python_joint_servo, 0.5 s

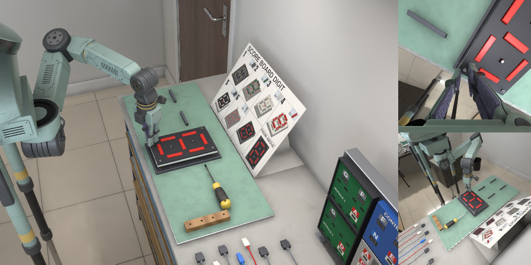R joints -76 109 77 132 68 87 -88, 563 34 66, 0 0 -100, 51 -86 0, 15. Torso joints 619. Base. Camera 333 -1082 1115, 26 69 -67, 94 -34 0
arm.servo_j([-1.324, 1.895, 1.349, 2.304, 1.185, 1.514, -1.543])
arm.gripper.move(0.015)
torso.move(0.619)
base.move(0.000, 0.000, 0.000)

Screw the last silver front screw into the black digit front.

arm.servo_j([-1.308, 1.878, 1.340, 2.296, 1.191, 1.536, -1.999])
torso.move(0.618)
